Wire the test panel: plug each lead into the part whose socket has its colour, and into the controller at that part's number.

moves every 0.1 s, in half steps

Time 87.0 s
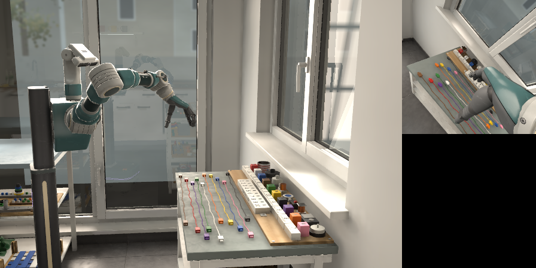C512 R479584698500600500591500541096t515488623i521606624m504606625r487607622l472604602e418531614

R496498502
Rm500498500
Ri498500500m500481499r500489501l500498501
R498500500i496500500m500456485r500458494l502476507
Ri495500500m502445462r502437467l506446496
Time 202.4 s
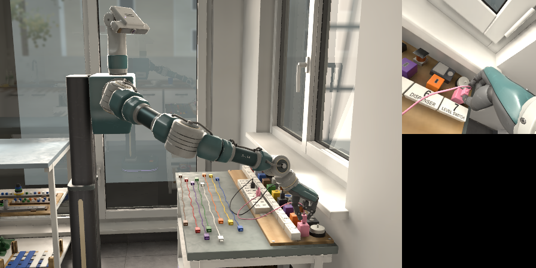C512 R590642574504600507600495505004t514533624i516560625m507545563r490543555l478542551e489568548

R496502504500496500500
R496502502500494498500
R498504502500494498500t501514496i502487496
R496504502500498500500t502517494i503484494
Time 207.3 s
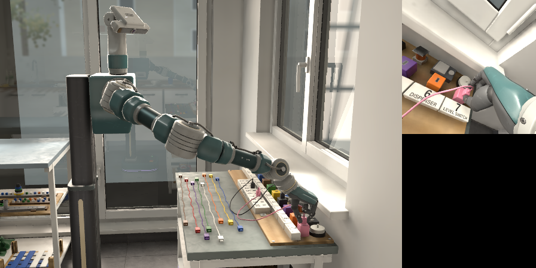C512 R590645574506600507600494504004t513533623i516559625m507545563r490543555l478542551e489568548

Ri501502500
R496500502t500499500i500502500
Rt500499500i500502500
R496496502i500502500
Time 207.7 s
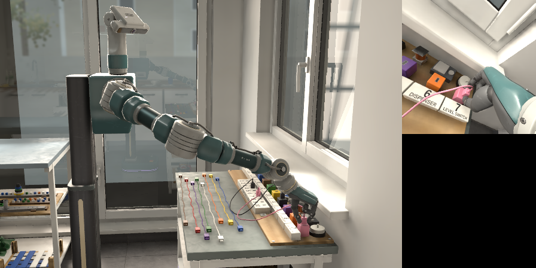C512 R590645574505600507600494504008t513530624i517562625m507545563r490543555l478542551e489568548

R494476502
R490450503t500498500m500500502r500499501l500499501
R476428505t501498500i499501500m500499506r500499502l501497503e480464469
R460420508i498502501m500498507r500498506l500499504e472462461
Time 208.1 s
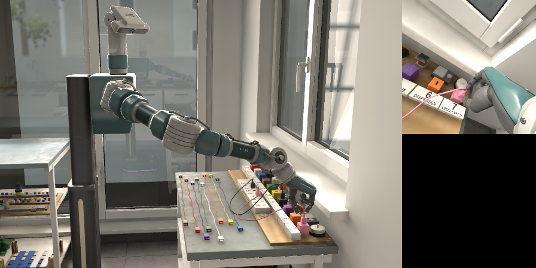C512 R588636575506600507600494504010t513529624i517563625m507544565r490542557l478541552e487564544

R436430510m500499507r500499504l501498504e455464452
R415450513t501500501m500500505r500499507l500499505
R401470516
R399484516m500500502r500499504l500500503
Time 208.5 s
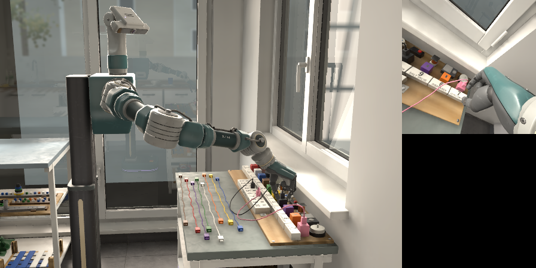C512 R570624577506600507600494504011t515528624i515565626m507543573r490541565l478539558e475558533

R409494515
R425498512l501500501
R454500509m499500501
hold
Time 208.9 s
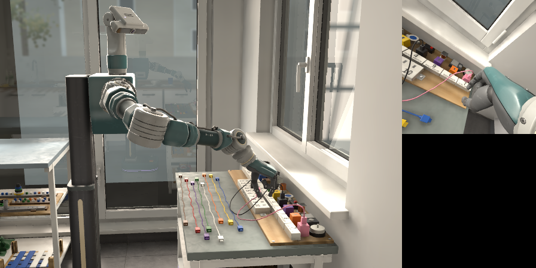C512 R557623579506600507600494504011t515528625i515565626m506543574r490540566l479539559e466556528

hold
hold
hold
hold
B500504500
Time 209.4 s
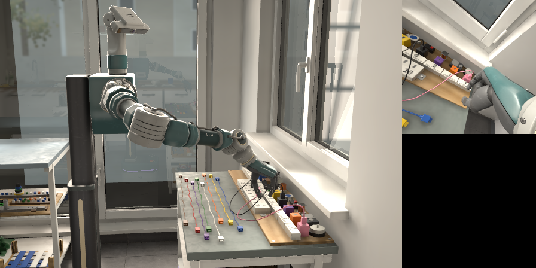C512 R557623579506600507600494504011t515528625i515565626m506543574r490540566l479539559e466556528

B500514500
B500529500
R497496510 B500543500
B500554500
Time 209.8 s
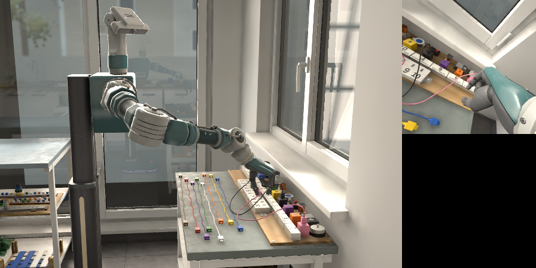C512 R556624586505600507600494504011t515528625i515565626m506543574r490540566l479539559e465556538

B500559500
B500560500
B499557500
B499549500
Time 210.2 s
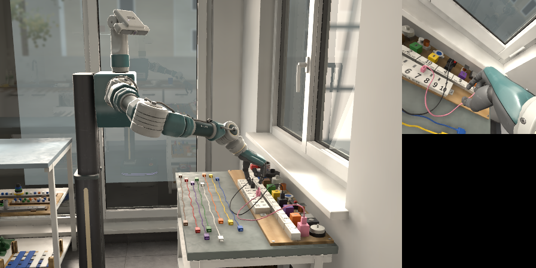C512 R553623616506600507600494504011t515528625i515565626m506543574r490540566l479539559e461556564

B500538500
B500524500
B500510500
hold
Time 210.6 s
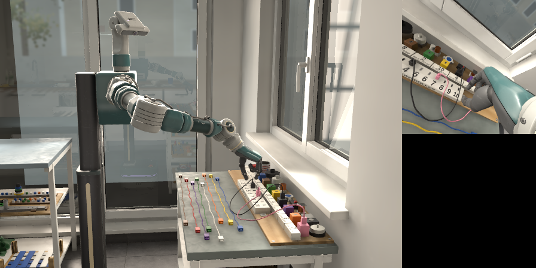C512 R551623628505600507600494504011t515528625i515565626m506543574r490540566l479539559e460556576

hold
hold
hold
hold
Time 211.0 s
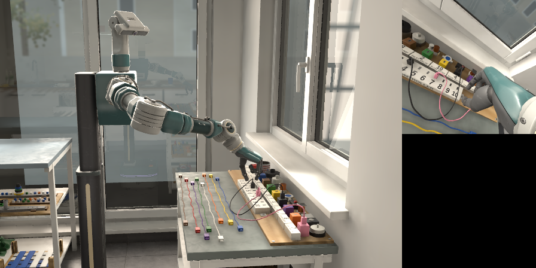C512 R551623626506600507600494504011t515528625i515565626m506543574r490540566l479539559e460556575

hold
hold
hold
R491500525504500500500
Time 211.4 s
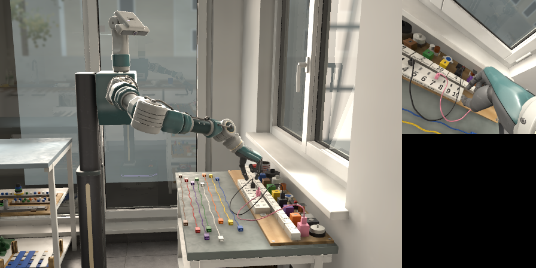C512 R551623627506600507600494504011t515528625i515565626m506543574r490540566l479539559e460556575

R485502549508500500500
R478504573510498501500
R475508584514498501500
R473510594518498501500
